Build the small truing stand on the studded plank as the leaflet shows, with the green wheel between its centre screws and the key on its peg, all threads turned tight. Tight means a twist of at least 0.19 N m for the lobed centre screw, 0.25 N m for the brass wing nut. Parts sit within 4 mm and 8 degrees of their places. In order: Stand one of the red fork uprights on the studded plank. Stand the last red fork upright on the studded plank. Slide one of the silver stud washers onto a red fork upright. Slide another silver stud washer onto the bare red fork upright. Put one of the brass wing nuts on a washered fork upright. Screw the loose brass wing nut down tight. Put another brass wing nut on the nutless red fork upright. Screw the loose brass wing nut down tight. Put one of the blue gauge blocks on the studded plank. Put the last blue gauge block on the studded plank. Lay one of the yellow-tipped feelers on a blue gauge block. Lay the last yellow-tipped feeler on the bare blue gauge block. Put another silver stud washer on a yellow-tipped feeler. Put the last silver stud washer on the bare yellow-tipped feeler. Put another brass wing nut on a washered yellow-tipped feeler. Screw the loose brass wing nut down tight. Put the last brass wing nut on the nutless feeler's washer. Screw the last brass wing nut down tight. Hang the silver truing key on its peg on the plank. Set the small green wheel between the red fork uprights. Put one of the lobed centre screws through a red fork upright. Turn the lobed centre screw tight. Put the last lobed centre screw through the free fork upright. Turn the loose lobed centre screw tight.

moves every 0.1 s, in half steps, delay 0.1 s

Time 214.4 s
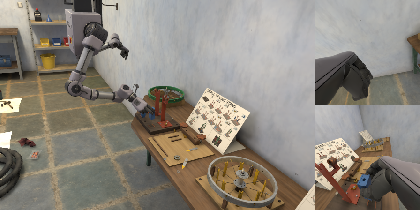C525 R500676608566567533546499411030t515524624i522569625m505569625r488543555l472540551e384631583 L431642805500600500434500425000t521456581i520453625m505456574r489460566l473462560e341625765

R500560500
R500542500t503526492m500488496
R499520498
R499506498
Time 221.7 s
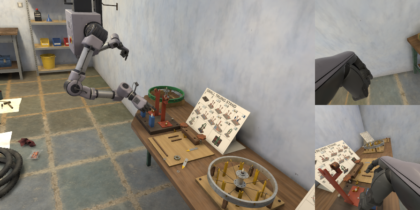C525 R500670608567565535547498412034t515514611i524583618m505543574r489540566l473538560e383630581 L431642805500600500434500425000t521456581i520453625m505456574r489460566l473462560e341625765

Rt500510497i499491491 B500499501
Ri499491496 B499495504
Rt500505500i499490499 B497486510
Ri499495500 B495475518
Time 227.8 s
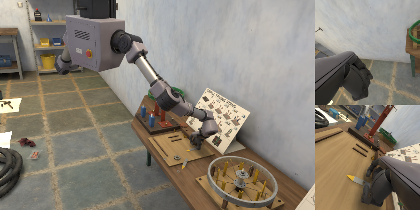C525 R570707554500600500469500595013t515527608i523566610m505543574r489540566l473537560e519610511 L403642735500600500473500404000t521456581i520453625m505456574r489460566l473462560e340625660

R502514499
R500508500
R500504500
hold
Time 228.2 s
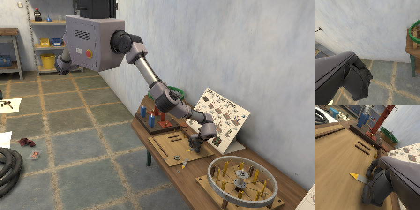C525 R569710554500600500469500595013t515527608i523566610m505543574r489540566l473537560e519613513 L403642735500600500473500404000t521456581i520453625m505456574r489460566l473462560e340625660

hold
Rt500502500i500499500
Rt500505500i499495500
hold
Ri500495500
Rt500502500i500495500
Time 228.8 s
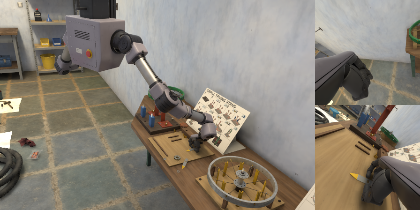C525 R569710554500600500469500595008t515530608i522562609m505543574r489540566l473537560e518613514 L403642735500600500473500404000t521456581i520453625m505456574r489460566l473462560e340625660

Ri500495500
Rt500502500i500495500
Rt500500499i500499500l500500499
Rt501503499i500497498m500500498r500500498l500500498
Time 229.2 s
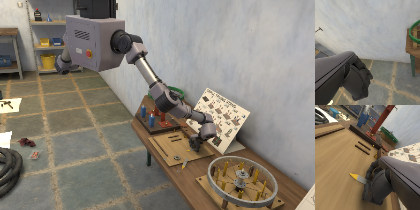C525 R569710554500600500469500595004t515532608i522557610m505543574r489540566l473537560e518613514 L403642735500600500473500404000t521456581i520453625m505456574r489460566l473462560e340625660

R499494498m500500497r500500497
R499484498t501504499i500496498m500500497l500500498
R502470499t501505498i500495498m500500497r500500497l500500498
R503462501t500506498m500500497
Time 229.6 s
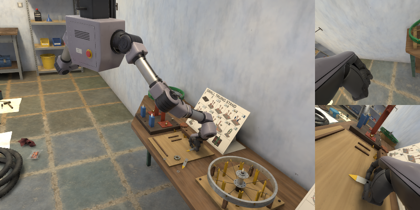C525 R569708554500600500469500595004t516532608i522557609m505543571r489540564l473537558e519612512 L403642735500600500473500404000t521456581i520453625m505456574r489460566l473462560e339625660

R501470502i499494497m500500497r500501498l500501498
Rt501508497i500493496r500501498
R498498501i499492496m500500498r500501498l500501498
hold
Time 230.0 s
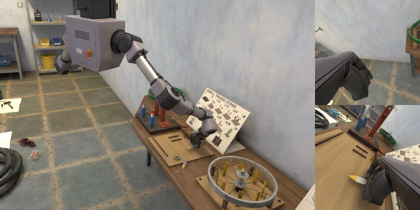C525 R569704554500600500469500595003t515532608i522557610m505544568r488541560l473538555e520607508 L403642735500600500473500404000t521456581i520453625m505456574r489460566l473462560e339625660

R498496496t501510496i499491495m500501498r500501498l500501498
R491474489
R482450480t501512495i499489494m500501498r500501498l500501498
R477436473
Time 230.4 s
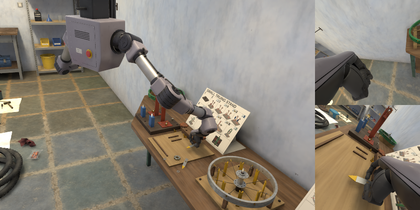C525 R567699552500600500469500595004t515532609i522557610m505545566r488542558l472539553e522599503 L403642735500600500473500404000t521456581i520453625m505456574r489460566l473462560e339624660

R476442476t502513494i499488493m500500498r500500498
R483464486
R491486495
Rm500500499r500501499l500501499
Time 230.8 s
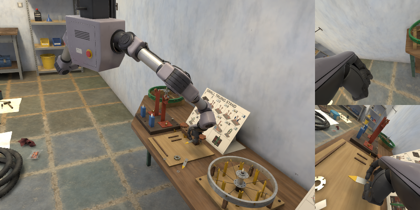C525 R564691549501600500469500595004t515532609i522557610m505545564r488542557l472540552e528582499 L403642735500600500473500404000t521456581i520453625m505456574r489460566l473462560e339625660

hold
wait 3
R498500501
hold
hold
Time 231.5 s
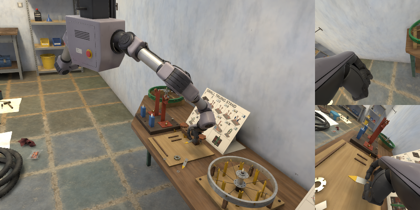C525 R563691549500600500469500595004t515532609i522557610m505545563r488543556l472541551e528582499 L403642735500600500473500404000t521456581i520453625m505456574r489460566l473462560e340625660

hold
B498502502
B492507509
B482514519
B472522530
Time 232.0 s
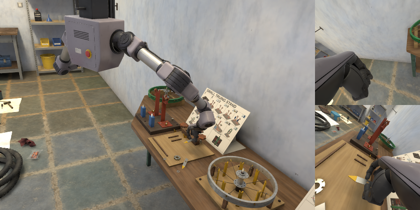C525 R562690551500600500468500595004t515532609i522557610m505545563r488543556l472541551e527582500 L399642734500600500474500403000t521456581i520453625m505456574r489460566l473462560e338625659

B463528539
B456533547
B451537553
R499500498 B446540557
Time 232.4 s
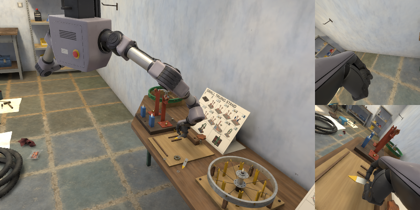C525 R546691562500600500457500590004t515532609i522557610m505545563r488543556l472541551e519582507 L363642725500600500486500401000t521456581i520453625m505456574r489460566l473462560e313625645

B444541559
B443541560
B445539558
B449537554
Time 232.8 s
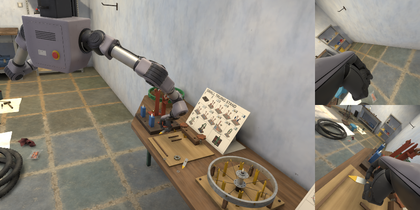C525 R517691576500600500441500581004t515532609i522557610m505545563r488543556l472541551e500582518 L307642702500600500504500400000t521456581i520453625m505456574r489460566l473462560e270624611

B456533547
B463528540
B472521530
B481514521
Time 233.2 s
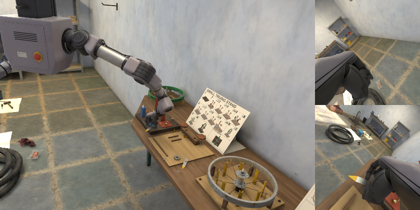C525 R498691582500600500432500573004t515532609i522557610m505545563r488543556l472541551e488582522 L274642682500600500516500401000t521456581i520453625m505456574r489460566l473462560e248624587

B491507510
hold
hold
hold
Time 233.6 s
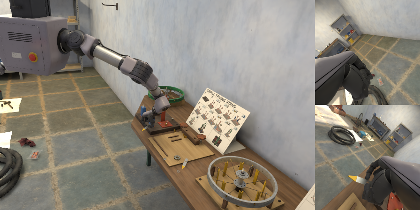C525 R496691583500600500431500572004t515532609i522557610m505545563r488543556l472541551e486582522 L271642679500600500518500402000t521456581i520453625m505456574r489460566l473462560e246624584

hold
hold
hold
R478506519498518501500
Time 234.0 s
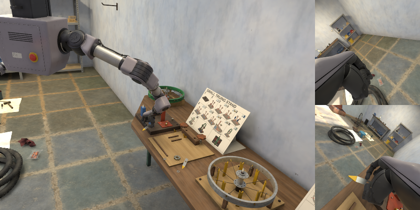C525 R496691583500600500431500572004t515532609i522557610m505545563r488543556l472541551e486582522 L271642679500600500518500402000t521456581i520453625m505456574r489460566l473462560e246625584

R456514538498536501500
R442516546498546501500
R444516546498546501500
R446512549499544503500
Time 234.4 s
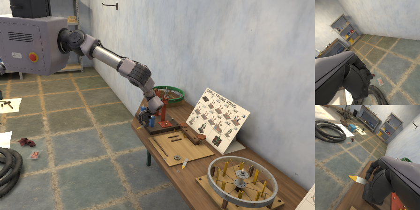C525 R486694591499600498453501588004t515532609i522557610m505545563r488543556l472541551e483587518 L270642679500600500518500402000t521456581i520453625m505456574r489460566l473462560e246625584

R446508555501546502500
R447502557501548502500
R463484559503552501500
R487460563503556501500
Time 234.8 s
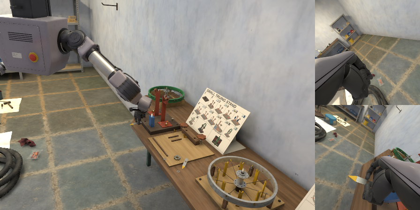C525 R477694600496600498480501598004t515532609i522557610m505545563r488543556l472541551e473600511 L270642679500600500518500402000t521456581i520453625m505456574r489460566l473462560e246625584

R516442559500558500500
R537434556499562503500
R537442562501564502500
R524456577501562502500
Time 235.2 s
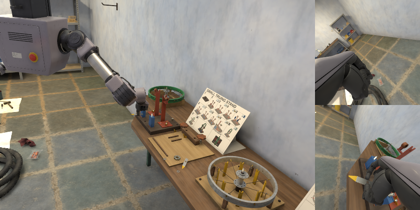C525 R482681614494600500526501596004t515532609i522557610m505545563r488543556l472541551e468608513 L271642679500600500518500402000t521456581i520453625m505456574r489460566l473462560e246625584

R511476587501562502500t504513494
R510488590501560502500
R526496552501562502500
R546498490501560502500
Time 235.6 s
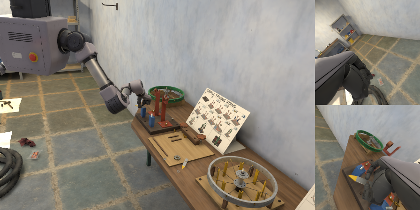C525 R484678629492600504560502580004t515532609i522557610m505545563r488543556l472541551e456625525 L270642679500600500518500402000t521456581i520453625m505456574r489460566l473462560e246625584

R563502436500560500500
R565500417500562500500
R555500424503558501500
R546500433503552501500
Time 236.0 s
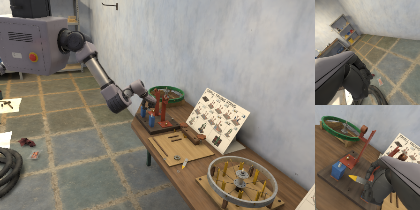C525 R497678616494599508590502543004t515532609i522557610m505545563r488543556l472541551e460620521 L270642679500600500518500402000t521456581i520453625m505456574r489460566l473462560e246624584

R535504451502536499500
R516510477500516500500
R502512495
R498508501
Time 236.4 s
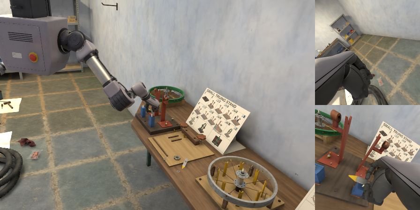C525 R501679610495599510596502528004t515532609i522557610m505545563r488543556l472541551e462617518 L270642679500600500518500402000t521456581i520453625m505456574r489460566l473462560e246625584

hold
hold
hold
R503504501
R504508500
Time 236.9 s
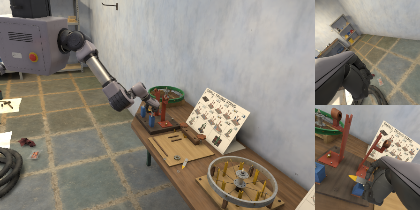C525 R501680610495599510596502529004t515532609i522557610m505545563r488543556l472541551e462617518 L270642679500600500518500402000t521456581i520453625m505456574r489460566l473462560e246625584

hold
R500504500
R501502502
R501504502
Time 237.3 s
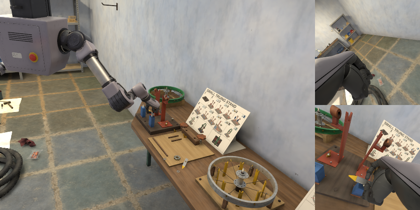C525 R502681610495599510596502529004t515532609i522557610m505545563r488543556l472541551e461618518 L270642679500600500518500402000t521456581i520453625m505456574r489460566l473462560e246625584

R500504500
R500504500
hold
hold
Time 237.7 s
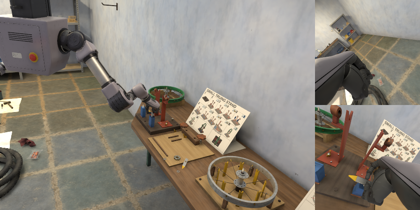C525 R502682610495599510596502529004t515532609i522557610m505545563r488543556l472541551e460619519 L270642679500600500518500402000t521456581i520453625m505456574r489460566l473462560e246625584

hold
R499508498t504514493i499487491
R499516498
R500520500
R500518500t503511495i499490494
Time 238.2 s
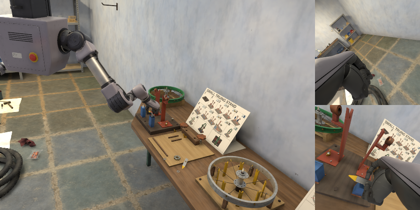C525 R502684610495599510596502529004t515532609i522557610m505545563r488543556l472541551e458621519 L270642679500600500518500402000t521456581i520453625m505456574r489460566l473462560e246625584

Rt501504498i500496498
Rt500499500i500501500
R500500500
Rt500498500i500502500
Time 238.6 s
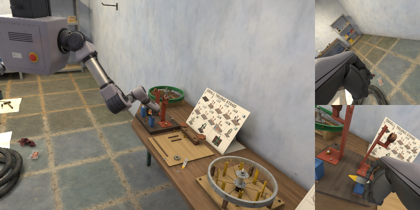C525 R502686610495599510596502529004t515532609i522557610m505545563r488543556l472541551e458622520 L270642679500600500518500402000t521456581i520453625m505456574r489460566l473462560e246625584

Rt500497500i500504500m500499502r500499502l500499502
Rt500495500i500507500m500499506r500499505l501498504
Ri500507500r500499505l501498506
Rt500498500m500500506r500499505l500498505
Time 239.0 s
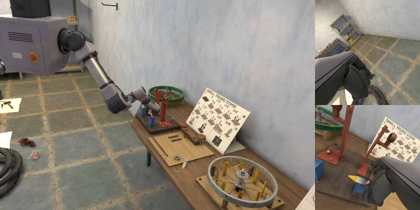C525 R502686610495599510596502529010t515528609i522563610m505543567r488542559l473539554e457622520 L270642679500600500518500402000t521456581i520453625m505456574r489460566l473462560e246625584

Rm500500505r500499505l500499504
R500498500m500500504r500499504
R500490500m500500503r500499503
R500480500
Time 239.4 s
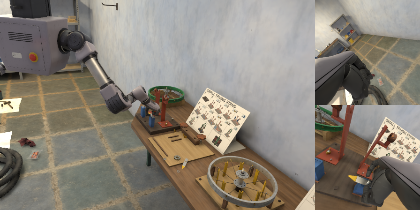C525 R502686610495599510596502529013t515527609i523566610m505543573r489541564l473538559e458622520 L270642679500600500518500402000t521456581i520453625m505456574r489460566l473462560e246625584

R502470499
R502464499
R500474500
hold
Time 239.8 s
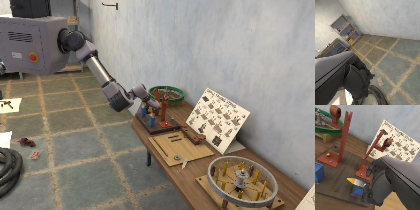C525 R502680610495599510596502529013t515527609i523566610m505543574r489540566l473538559e462617518 L270642679500600500518500402000t521456581i520453625m505456574r489460566l473462560e246625584

hold
R500500500
hold
hold
R502500499
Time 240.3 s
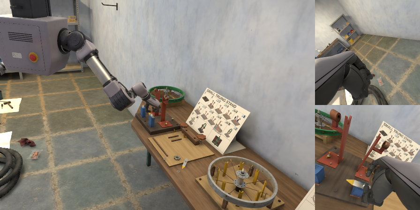C525 R502679610495599510596502529013t515527609i523566610m505543574r489540566l473538559e463616518 L270642679500600500518500402000t521456581i520453625m505456574r489460566l473462560e246625584

hold
hold
hold
R500520500500502500500
R500538500
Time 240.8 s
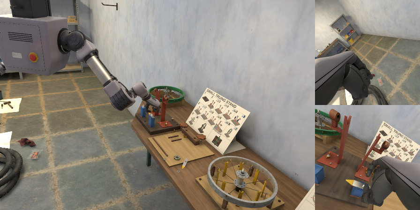C525 R502679610495599510596502529013t515527609i523566610m505543574r489540566l473538559e462617518 L270642679500600500518500402000t521456581i520453625m505456574r489460566l473462560e246625584

R497540499
R496524500
R494510496
R491504495
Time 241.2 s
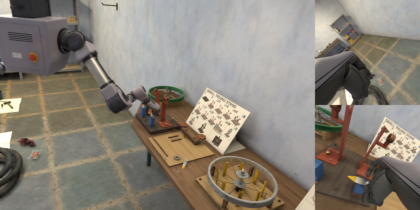C525 R502685609495599510596502528013t515527609i523566610m505543574r489540566l473538559e457622519 L270642679500600500518500402000t521456581i520453625m505456574r489460566l473462560e246625584

R490502493
R491500495
hold
hold
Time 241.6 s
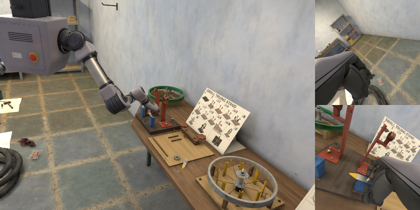C525 R500686608495599510596502528013t515527609i523566610m505543574r489540566l473538559e457622518 L270642679500600500518500402000t521456581i520453625m505456574r489460566l473462560e246625584

R508494503
R514486507
R515470509
R509458505
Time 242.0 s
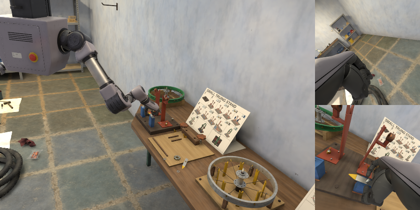C525 R502684609495599510596502528013t515527609i523566610m505543574r489540566l473538559e460620519 L270642679500600500518500402000t521456581i520453625m505456574r489460566l473462560e246625584

R503468501
R500486500
hold
R500500500
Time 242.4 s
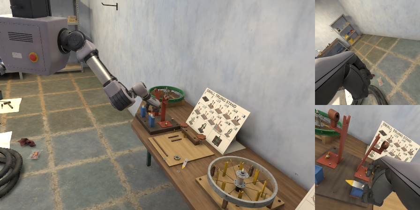C525 R502679610495599510596502528013t515527609i523566610m505543574r489540566l473538559e463616518 L270642679500600500518500402000t521456581i520453625m505456574r489460566l473462560e246625584

R502502499
R502520499
R498540501
R496540500
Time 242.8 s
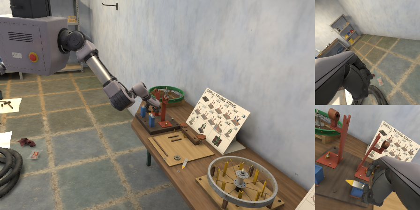C525 R503680610495599510596502528013t515527609i523566610m505543574r489540566l473538559e462617518 L271642679500600500518500402000t521456581i520453625m505456574r489460566l473462560e246625584

R495526498
R496510495
R491504495
R487500495
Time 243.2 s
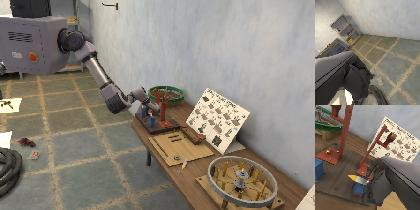C525 R502686609495599510596502528013t515527609i523566610m505543574r489540566l473538559e457622519 L271642679500600500518500402000t521456581i520453625m505456574r489460566l473462560e246625584

R489500494
hold
hold
R509494505i500499499
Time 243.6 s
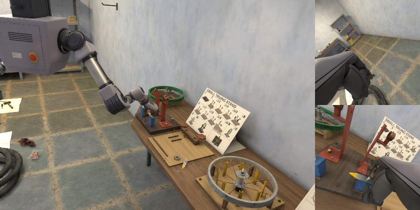C525 R500686608495599510596502528013t515527609i523566610m505543574r489540566l473538559e456622518 L271642679500600500518500402000t521456581i520453625m505456574r489460566l473462560e246625584

R517486508
R517468508
R509456505
R503468501
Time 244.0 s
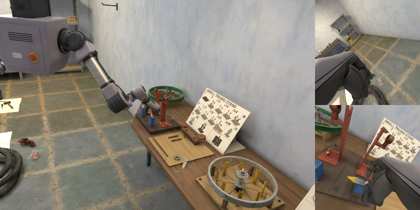C525 R502683609495599510596502528012t515527609i523565609m505543574r489540566l473538559e460620519 L270642679500600500518500402000t521456581i520453625m505456574r489460566l473462560e246625584

hold
R500500500
hold
R500498500 B500499500
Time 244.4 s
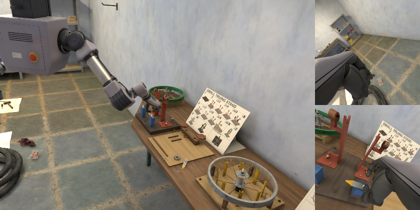C525 R502679610495599510596502528012t515527609i523565609m505543574r489540566l473538559e463616518 L270642679500600500518500402000t521456581i520453625m505456574r489460566l473462560e246625584

B493493500
R500500500 B483484499
B475477499
B475478499
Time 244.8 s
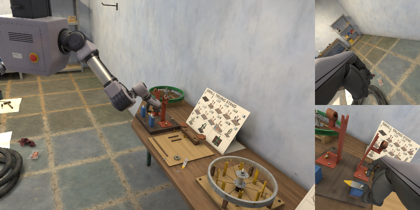C525 R505679605495599510596502528012t515527609i523565609m505543574r489540566l473538559e467616511 L273642675500600500518500402000t521456581i520453625m505456574r489460566l473462560e250625578

B484486500
hold
hold
hold
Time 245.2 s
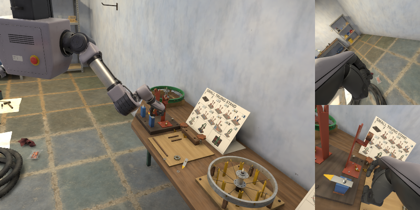C525 R510679598495599510596502528012t515527609i523565609m505543574r489540566l473538559e470616506 L278642668500600500518500402000t521456581i520453625m505456574r489460566l473462560e253625573

hold
hold
hold
hold
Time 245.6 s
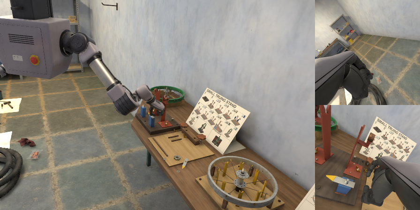C525 R509679598495599510596502528012t515527609i523565609m505543574r489540566l473538559e470616507 L277642668500600500518500402000t521456581i520453625m505456574r489460566l473462560e253625573

hold
R513508476501508502500i500501500
R526516451500516504500
R540524424500522504500
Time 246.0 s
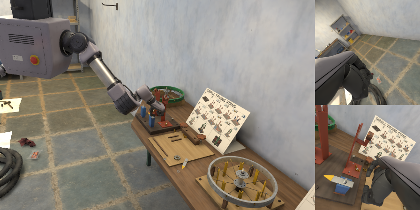C525 R511680596495599510597503524013t515527609i523566609m505543574r489540566l473538559e471615506 L277642668500600500518500402000t521456581i520453625m505456574r489460566l473462560e253625573

R546528413500526504500
R550532407501528506500
R551530409501528506500
R551530409501528506500
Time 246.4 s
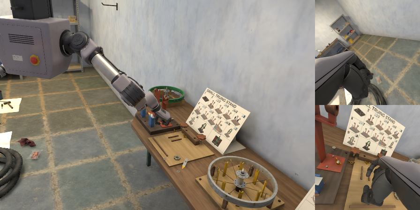C525 R520686578493599512600507506013t515527609i523566609m505543574r489540566l473538559e479601499 L277642668500600500518500402000t521456581i520453625m505456574r489460566l473462560e253624573

R550530407502528505500
R549530405502528505500
R548530408502528505500
R550530407501530506500
